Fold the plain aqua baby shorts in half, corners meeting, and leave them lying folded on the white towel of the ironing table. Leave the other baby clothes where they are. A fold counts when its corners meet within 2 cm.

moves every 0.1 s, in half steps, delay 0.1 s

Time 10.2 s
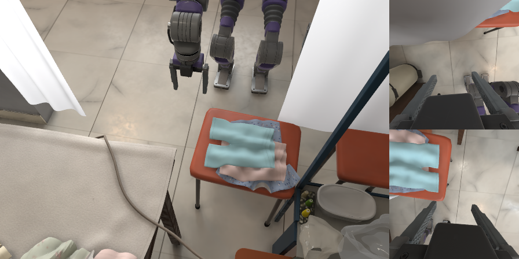C559 R492701406500600500402500520080e506593498 L593697434500600500402500520080e598569510

hold
R500506500 L500506500
R500522500e500520498 L500522500e500520498
R500540500e500538498 L500538500e498538500
R500548498e500546498 L500548498e498548500
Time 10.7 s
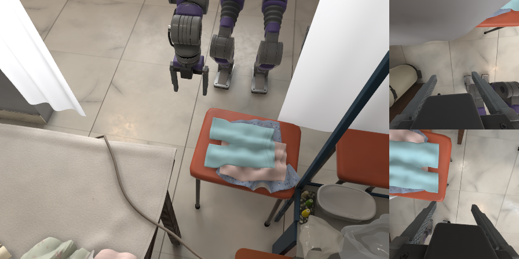C559 R492705406500600500402500520080e506595497 L593700434500600500402500520080e598570509

R500546500e499542496 L500546500e499544496
R500542500e500538498 L500544500e498542500
R500532500e500532502 L500532500e499536506
R500514500e500518502 L500514500e500520508
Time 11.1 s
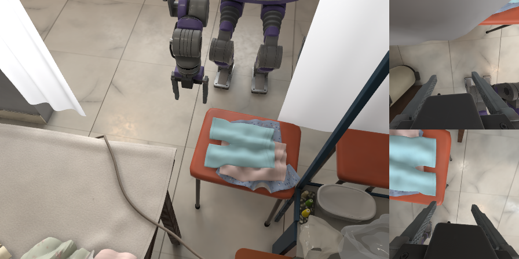C559 R492714406500600500402500520080e505604497 L593710434500600500402500520080e598581509

hold
hold
hold
L500502500
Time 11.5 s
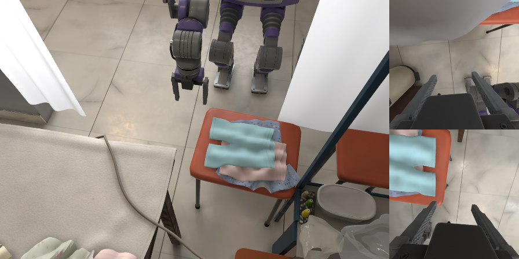C559 R492715406500600500402500520080e505606497 L593711434500600500402500520080e598583511

hold
R500502498502508500500 L482502502502508498500
R498502492502518498500 L456506505502518498494
R497502488503526495500 L432508507503526495500
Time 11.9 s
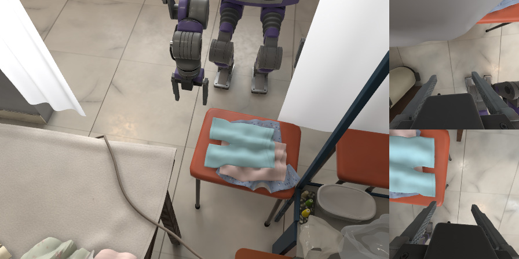C559 R492715405500600501403500524080e505607497 L590711434501600500403501524080e597583510

R499502486503532493500 L418508508503532495492
R501502484503536493500 L409508507505536495500
R499502484503538495500 L409510507505538495496
R498502482505538495500 L411510505505538495500
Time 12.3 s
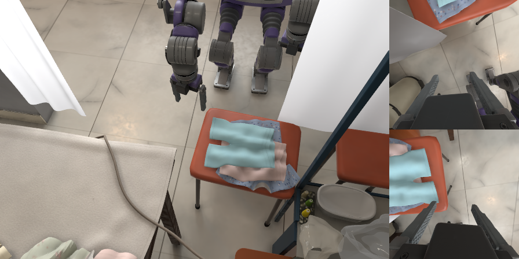C559 R491716402505600502412503547080e504610494 L572713436506600503412504547067e594585507

R498502482505536495500 L416508500505536495497
R501506484503536493500 L425510485503536495500
R501510484503536493500 L438510470503536495496
R499512484503536495500 L456510448505536495500
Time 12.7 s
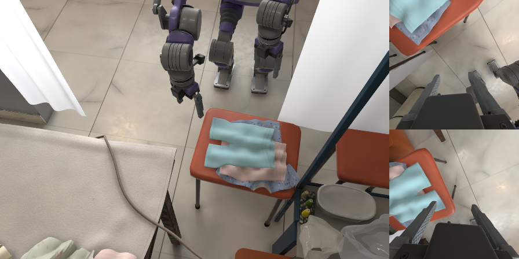C559 R491717398510599503429505570080e503615491 L555715434511599503429506570060e587589502

R499514484503536495500 L471512431505536495497
R499516484505536493500 L478512419503536493500
R499516484505538493500 L483512414503538493496
R501518484503538495500 L485512411503538495500
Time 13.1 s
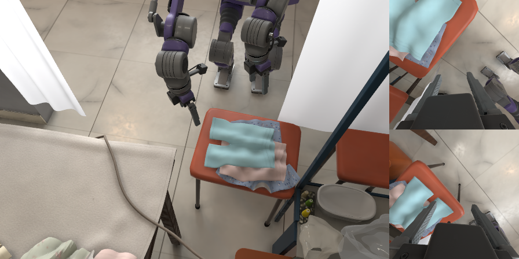C559 R491720395516599503452505587080e501620488 L548718419517599503452506587053e580598492

R504518481503536495500 L489514410503536495497
R510520479503536495500 L493516411503536493500
R518522480503536493500 L499520412503536493496
R532524479503536493500 L509526416503536495500
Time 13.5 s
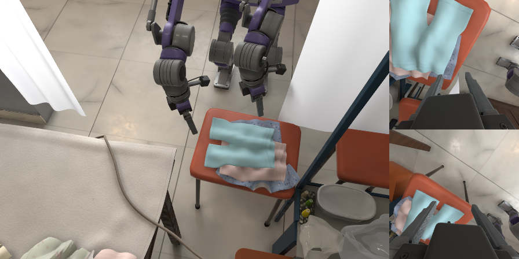C559 R492724390520598500479504598080e500626486 L546721399522598501478504598046e575611481

R542526475505536495500 L519530418503536495497
R549526473503534495500 L522532422503536495500
R550526475503534495500 L525532425503534495500
R543522481503528495500 L522528440501528496500
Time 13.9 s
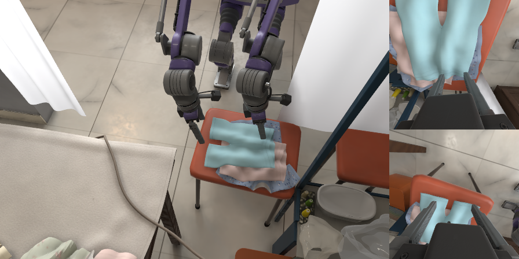C559 R502730385524597497506502600080e502631483 L550728381525597498506501600043e573627472

R532516485501520496500 L515520458499520496500
R516508490500512498500 L509510476500512498500
hold
L500502498
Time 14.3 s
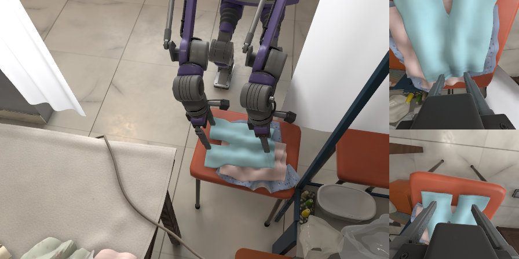C559 R508733382525597495519500598080e504635481 L553731373527596495519499598043e573638467

hold
R500500500
hold
R502504500 L502504500
R504518499 L509516496
R506530499 L515528493500502500500
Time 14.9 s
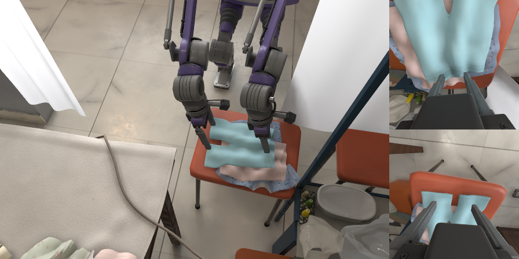C559 R508733382525597495519500598080e505635481 L553732373527596495519500598043e573639467

R504534499 L511532496
R502528500500502498500 L506528499500500500497
R500516500 L502516500
hold
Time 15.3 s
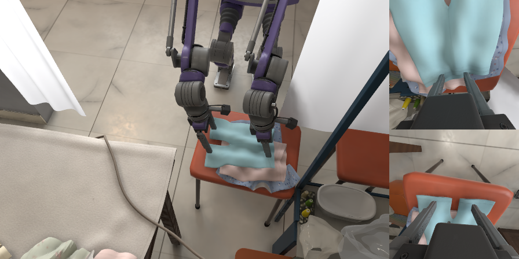C559 R509739382526596495520500598080e505639480 L555738372527596495520500598043e574642466

hold
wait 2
L500502500
R500504500 L500506500500500500503
R500510500 L500510500
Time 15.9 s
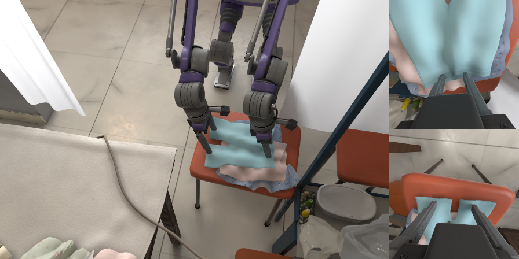C559 R508740382526596494520500598080e505639480 L555739372527596495520500598040e574643466

R500512500502498502500 L500512500
R500512500 L500512500500500498497
R500512498500500500500 L500512500
R498512498 L500512500
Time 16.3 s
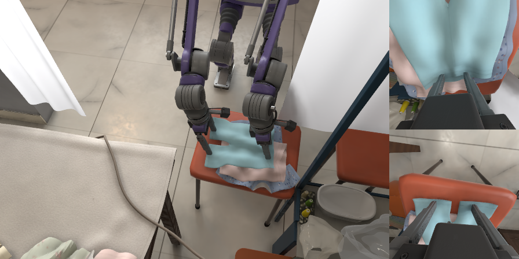C559 R508742382525597496519499598080e505642479 L555741372527596495520500598043e574644466

R500500500 L500500500
hold
hold
hold
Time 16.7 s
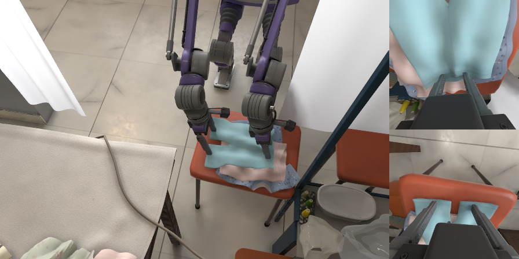C559 R508742382525597495519500598080e505641479 L555741372528596494520500598040e574644466

hold
hold
R500506500 L500506498
R500510500 L500508498
hold
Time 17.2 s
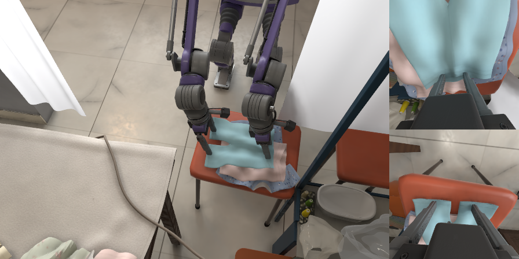C559 R508743382525597495519500598080e505641479 L555741372528596494520500598040e574645466

hold
R500512500 L500508500
R500514500 L500510500
hold
hold
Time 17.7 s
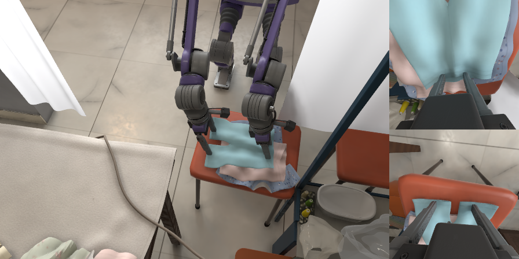C559 R508743382526597495519500598080e505642479 L555741372528596494520500598040e574645466

R500514498500500500460 L500508498500500502460
R500514498500500500490
R500514500500500500490
R500514500500500502490
R500514498500500502490
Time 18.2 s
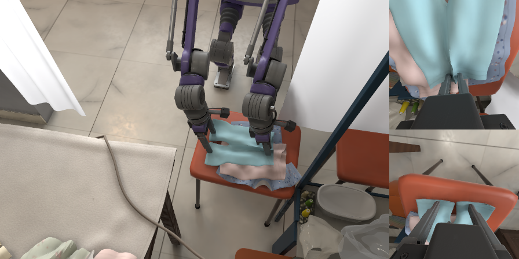C559 R508743382526596495519500598066e505642479 L555741372527596494520500598007e574645466

R500514498500500500490
R500514498500500500490
R500514500500500500490
R500514500500500500490
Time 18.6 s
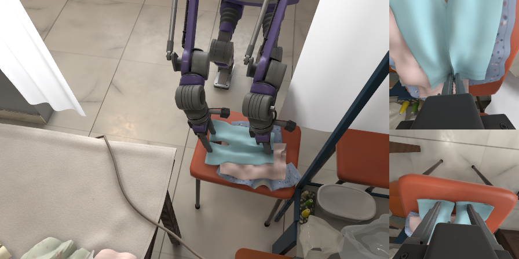C559 R508743382525597495519500598059e505642479 L555741372527596494520500598005e574645466

R500514498500500500490
R500514498500500500490
R498514498500500500490
R498514498500500500490
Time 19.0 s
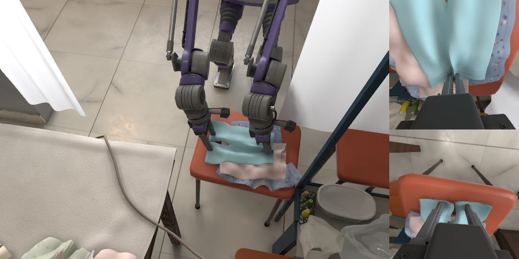C559 R508743382526597495519500598046e505642479 L555741372527596494520500598005e574645466

R500514498500500500490
R500514498500500502490
R500514498500500502490
R500514500500500500490
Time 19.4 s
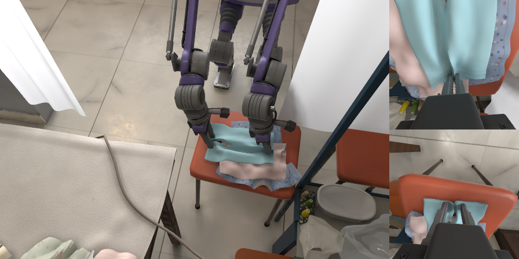C559 R508743382525597495519500598029e505642479 L555741372527596494520500598005e574645466

R498514500500500500490
R500514498500500500490
R500514498500500500494
R500514498500500500494
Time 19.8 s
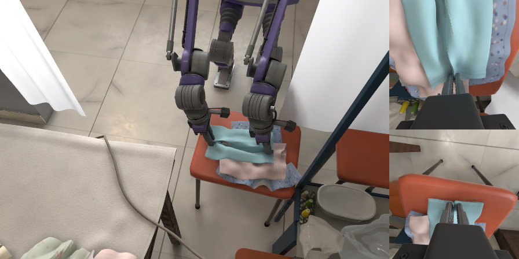C559 R508743382526597495519500598012e505642479 L555741372527596494520500598005e574645466

hold
hold
hold
R498498500 L502494500
R498482500 L502480500
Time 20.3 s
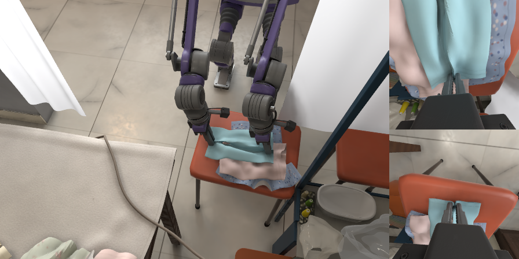C559 R508743382526596495519500598008e505642479 L555741372527596494520500598005e574645466

R500466500 L500468500
R502456500 L500460500
R500462500 L500466500
R500474500 L500478500
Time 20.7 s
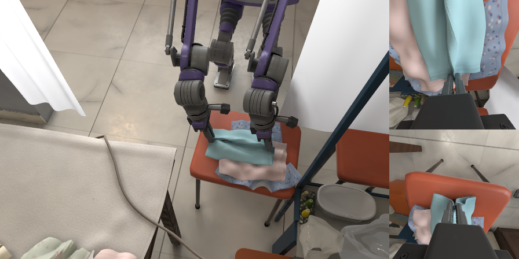C559 R508736382526597495519500598008e505637481 L555735372527596494520500598005e574640467

R500486500 L500488500
hold
hold
hold
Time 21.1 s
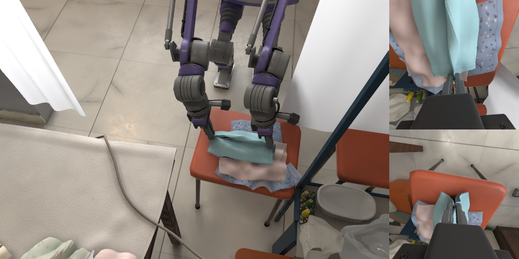C559 R508732382526597495519500598008e505635481 L555732372527596494520500598005e574638467

R494474499497502503500 L496474499495502503500
R487444499491502506500 L488446501489504506500
R482418500486500509500 L480422502484506510500
R475406497482500512500 L473408500481506514500
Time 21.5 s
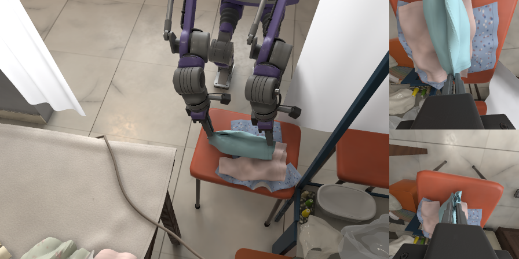C559 R507724382523597490520505598007e505629483 L553724372524596489521506597005e575632469

R466400495478502513500 L466402495479506517500
R458400495478502513500 L458400495477508515500
R451404492479502515500 L452404494475508516500
R448406489477502515500 L449406491475508518500
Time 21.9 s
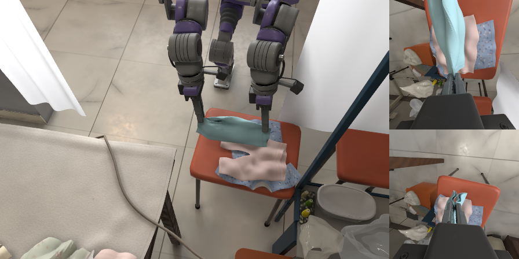C559 R499702381513596475519522596007e505612493 L545702371512595472525525594005e578613478

R446404487477502515500 L447406491475508518500
R446404487476502513500 L447404491475508518500
R446406489476502513500 L447404491475508518500
R444406488477502515500 L445406491475508518500
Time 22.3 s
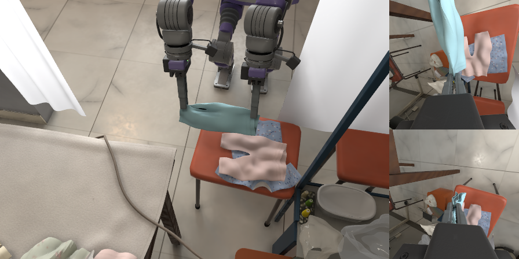C559 R487681378502591459517540590007e505601502 L534681369497589455525544586005e580602487

R443406484475502516500 L442406488473508518500
R440410478472502514500 L441410484471508518500
R438424470468502511500 L440424476467506517500
R436438461465502510500 L438436466465506516500
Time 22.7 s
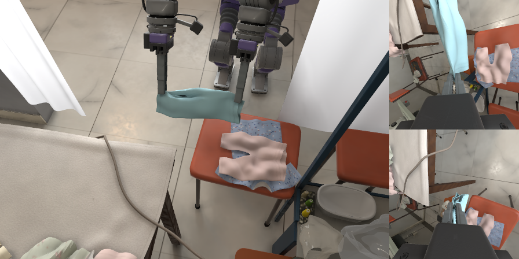C559 R474661374492581442513559580006e504595509 L521661366483577438523564574005e581596494

R435450453463500508500 L436448461464506514500
R436458448462500506500 L438458458464506512500
R437460446462500506500 L438462458464506512500
R437462446462500506490 L439464456464504514500
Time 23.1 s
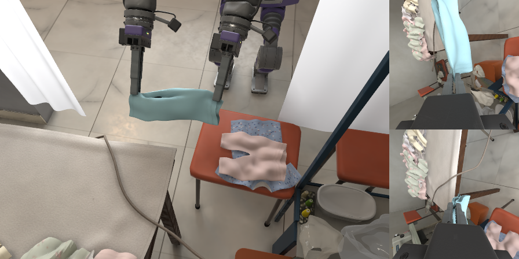C559 R460650363488562422510579561006e501595510 L507650358473556422518583553005e579597494

R441470445464500506500 L443470453464504514500
R443478445466500505500 L445476453466504512500
R450488441470502504500 L452488449470502511500
R457500436473502506500 L459500441473502510500
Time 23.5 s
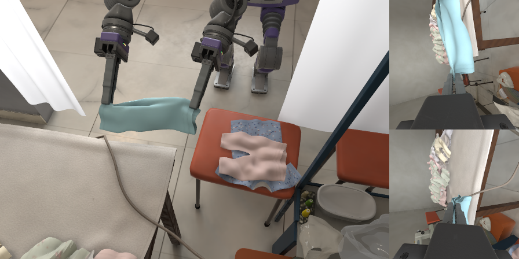C559 R447644351486540409506592539005e496602504 L494644347467532411511595530005e573604489

R463510432475500505500 L464510436475502509500
R462518428478500503500 L465516434475500509500
R466520430480502502500 L469520433477498509500
R476518444482502504500 L476518446481498506500
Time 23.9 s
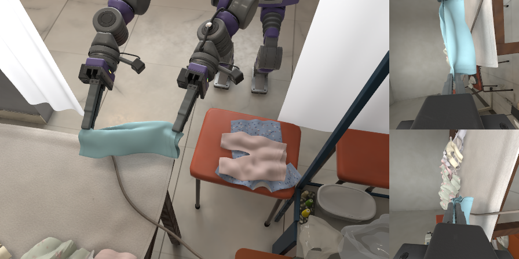C559 R438646336485523404504597523005e489619493 L486646333465514407505599513005e565621479

R484512463488500503500 L486510464487500505500
R492504483494500501500 L495502485493500504500
R497500495
hold
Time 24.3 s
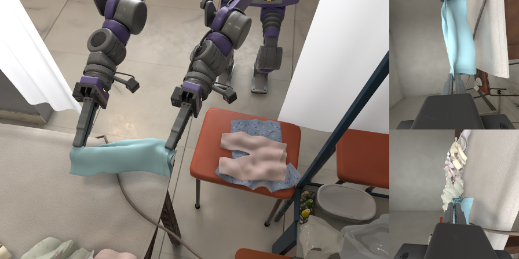C559 R435649329484517403502599516004e485640485 L483649327465506407502600505005e560643473

hold
hold
hold
hold
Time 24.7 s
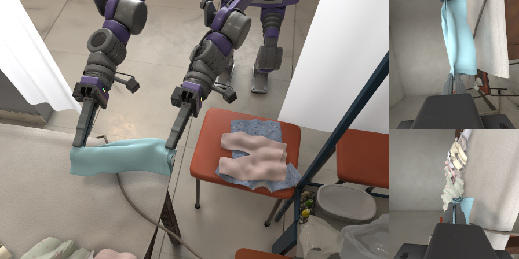C559 R435648329484516403502599516004e485642485 L483648327465506407502600505005e560643473

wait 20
R492516502 L495516503502500500500
R484532503498502500500 L487530507504502499500
R480536511502502498500 L483534514505502497500
R479532517506504499500 L482534522509504496500
